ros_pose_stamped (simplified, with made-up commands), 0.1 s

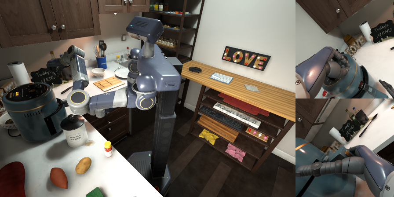R 579 -112 119, 98 20 -6, 20 -98 2, 96, tips 103 -18 74, 21 106 124, 4 106 125, -12 107 122, -28 104 102. L 585 -98 385, 31 -15 -94, -89 31 -35, 0, tips 15 -42 124, 24 -50 125, 6 -50 125, -10 -42 60, -22 -40 55. Base. Camera 192 841 818, -16 -81 -56, -99 16 5
right_pose: {position: {x: 0.5793, y: -0.1122, z: 0.1190}, orientation: {x: -0.722, y: -0.081, z: -0.684, w: 0.062}}
right_gripper: {position: 0.0960}
right_thumb: {thumb_x: 0.1032, thumb_y: -0.0183, thumb_z: 0.0745}
right_index: {index_x: 0.0210, index_y: 0.1059, index_z: 0.1241}
right_middle: {middle_x: 0.0044, middle_y: 0.1063, middle_z: 0.1252}
right_ring: {ring_x: -0.0122, ring_y: 0.1066, ring_z: 0.1218}
right_little: {little_x: -0.0280, little_y: 0.1043, little_z: 0.1022}
left_pose: {position: {x: 0.5847, y: -0.0979, z: 0.3852}, orientation: {x: -0.568, y: 0.803, z: -0.156, w: 0.085}}
left_gripper: {position: 0.0000}
left_thumb: {thumb_x: 0.0151, thumb_y: -0.0416, thumb_z: 0.1238}
left_index: {index_x: 0.0240, index_y: -0.0500, index_z: 0.1253}
left_middle: {middle_x: 0.0059, middle_y: -0.0497, middle_z: 0.1250}
left_ring: {ring_x: -0.0103, ring_y: -0.0417, ring_z: 0.0600}
left_little: {little_x: -0.0217, little_y: -0.0403, little_z: 0.0547}
base: {forward: 0.0000, left: 0.0000, turn_left: 0.000}

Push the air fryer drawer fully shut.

right_pose: {position: {x: 0.5796, y: -0.1120, z: 0.1203}, orientation: {x: -0.722, y: -0.081, z: -0.684, w: 0.062}}
right_thumb: {thumb_x: 0.1028, thumb_y: -0.0195, thumb_z: 0.0738}
right_index: {index_x: 0.0209, index_y: 0.1063, index_z: 0.1244}
right_ring: {ring_x: -0.0121, ring_y: 0.1066, ring_z: 0.1218}
right_little: {little_x: -0.0278, little_y: 0.1040, little_z: 0.1024}
left_pose: {position: {x: 0.6201, y: -0.0782, z: 0.3855}, orientation: {x: -0.654, y: 0.740, z: -0.139, w: 0.069}}
left_thumb: {thumb_x: 0.0151, thumb_y: -0.0444, thumb_z: 0.1234}
left_index: {index_x: 0.0237, index_y: -0.0485, index_z: 0.1249}
left_middle: {middle_x: 0.0064, middle_y: -0.0486, middle_z: 0.1240}
left_ring: {ring_x: -0.0100, ring_y: -0.0414, ring_z: 0.0596}
left_little: {little_x: -0.0207, little_y: -0.0396, little_z: 0.0539}
base: {forward: 0.0002, left: -0.0002, turn_left: 0.000}
